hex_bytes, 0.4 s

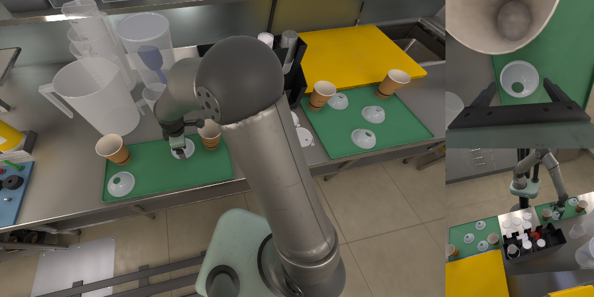R -161 632 377, -2 100 9, 21 9 -97, 101. Base. Head 20 60. Camera 672, 0 87 50, 100 0 0

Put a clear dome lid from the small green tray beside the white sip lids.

7FA8148AF800800800154800800800800800
